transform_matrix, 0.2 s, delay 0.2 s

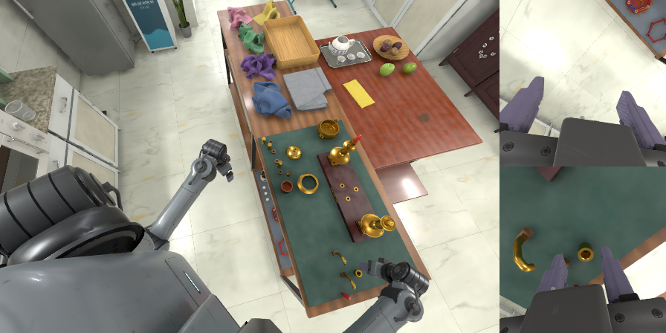R 470 -367 112, 0 0 -100, 44 -90 0, 44. L 318 338 165, 0 0 -100, 0 -100 0, 94. Base. Camera 199 40 977, 25 26 -93, 72 -70 0
right matrix: 0.898 0.439 0.002 0.470 0.439 -0.898 -0.001 -0.367 0.001 0.001 -1.000 0.112; gripper: 0.044
left matrix: 1.000 0.000 0.000 0.318 0.000 -1.000 0.000 0.338 0.000 0.000 -1.000 0.165; gripper: 0.094
base: 0.000 0.000 0.000

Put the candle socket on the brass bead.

right matrix: 0.869 0.495 0.002 0.446 0.495 -0.869 0.000 -0.379 0.002 0.001 -1.000 0.078
